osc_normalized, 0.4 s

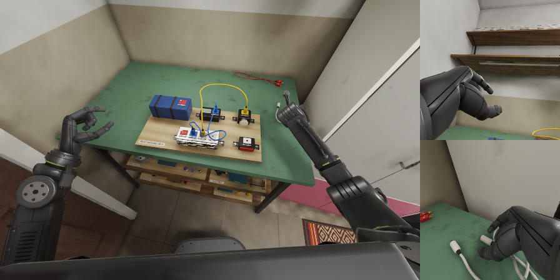R 647 -396 33, 72 2 -69, 2 -100 0, 19, tips 12 17 105, 13 61 105, 6 36 62, -8 34 55, -18 32 50. L 431 255 239, 69 -71 -16, -53 -34 -78, 15, tips 13 -20 105, 13 -59 105, 6 -37 62, -8 -34 55, -18 -33 50. Base. Head -3 53. Camera 126 -4 532, 60 -3 -80, -5 -100 0

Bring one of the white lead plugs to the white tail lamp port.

[0.032, -0.014, -0.004, 0.003, 0.022, -0.220, 0.54, 0.000, 0.000, 0.000, 0.000, 0.000, 0.000, 0.000, 0.000, 0.000, 0.000, 0.000, 0.000, 0.000, 0.000, 0.000, 0.001, 0.003, -0.001, 0.000, 0.000, 0.000, 0.64, 0.000, 0.000, 0.000, 0.000, 0.000, 0.000, 0.000, 0.000, 0.000, 0.000, 0.000, 0.000, 0.000, 0.000, 0.000, 0.000, 0.000, 0.000, 0.000, 0.000]
